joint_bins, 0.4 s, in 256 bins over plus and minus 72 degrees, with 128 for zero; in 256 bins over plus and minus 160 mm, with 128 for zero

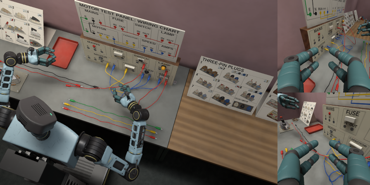R joints -11 36 21 129 94 -65 48, 448 -204 211, 55 78 -29, 82 -57 0, 23, tips 18 -19 131, 19 19 131, -19 19 131, -19 -19 131. L joints 11 35 14 121 88 -73 57, 498 209 271, 55 -78 -29, -82 -58 0, 23, tips 19 19 131, 19 -20 131, -19 -19 131, -19 19 131. Torso joints 663. Base. Camera -128 -486 1682, 37 10 -92, 32 -95 2

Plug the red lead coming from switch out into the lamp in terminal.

128 128 128 128 129 128 127 53 128 128 128 128 128 128 128 128 128 128 128 128 128 128 127 128 127 128 129 52 128 128 128 128 128 128 128 128 128 128 128 128 128 122 162 128
